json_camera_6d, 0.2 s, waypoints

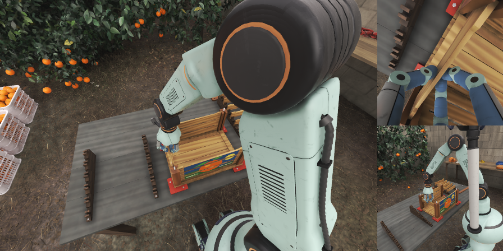R -84 103 654, -8 65 76, 94 -20 26, 2, tips 0 -12 147, 5 5 146, -6 5 145. Base. Head -18 52. Camera 721, 0 -62 -79
{"arm": {"position": [-0.084, 0.103, 0.654], "rotation": [-0.320, -0.738, 0.594, 0.944, -0.196, 0.265], "gripper": 0.002, "thumb": [0.000, -0.012, 0.147], "index": [0.005, 0.005, 0.146], "middle": [-0.006, 0.005, 0.145]}, "base": [0.000, 0.000, 0.000], "head": [-0.322, 0.905]}

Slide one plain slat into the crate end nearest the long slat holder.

{"arm": {"position": [-0.085, 0.125, 0.682], "rotation": [-0.324, -0.739, 0.591, 0.942, -0.196, 0.271], "gripper": 0.000, "thumb": [0.000, 0.001, 0.139], "index": [-0.009, -0.005, 0.135], "middle": [0.009, -0.005, 0.135]}, "base": [0.000, 0.000, 0.000], "head": [-0.321, 0.905]}
